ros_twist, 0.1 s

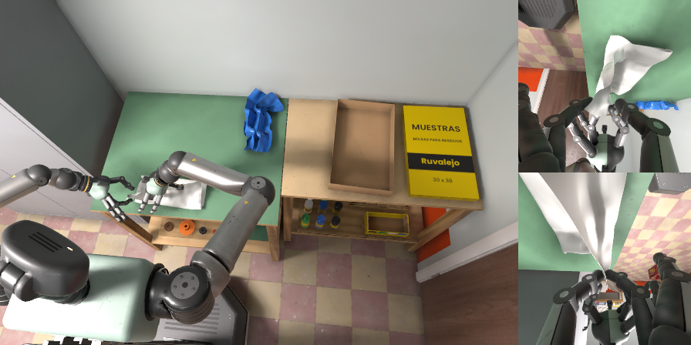R 465 92 917, -4 61 -79, -99 -14 -6, 0, tips 0 -10 146, 23 77 145, 0 7 148, -23 77 145. L 450 164 917, 9 -70 -71, 100 7 6, 30, tips 0 25 145, 23 -102 129, 0 -23 147, -23 -102 130. Base. Camera 1 -467 2150, 42 10 -90, 10 -99 -6

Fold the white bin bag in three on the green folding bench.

right_twist: {linear: {x: 0.005, y: 0.016, z: -0.009}, angular: {x: -0.02, y: 0.08, z: 0.00}}
right_gripper: {position: 0.000}
right_thumb: {thumb_x: 0.000, thumb_y: 0.000, thumb_z: 0.000}
right_index: {index_x: 0.000, index_y: 0.000, index_z: 0.000}
right_middle: {middle_x: 0.000, middle_y: 0.000, middle_z: 0.000}
right_ring: {ring_x: 0.000, ring_y: 0.000, ring_z: 0.000}
left_twist: {linear: {x: -0.005, y: 0.003, z: -0.017}, angular: {x: 0.00, y: 0.00, z: 0.00}}
left_gripper: {position: 0.031}
left_thumb: {thumb_x: 0.000, thumb_y: 0.000, thumb_z: 0.000}
left_index: {index_x: 0.000, index_y: 0.000, index_z: 0.000}
left_middle: {middle_x: 0.000, middle_y: 0.000, middle_z: 0.000}
left_ring: {ring_x: 0.000, ring_y: 0.000, ring_z: 0.000}
cmd_vel: {linear: {x: 0.000, y: 0.000}, angular: {z: 0.00}}
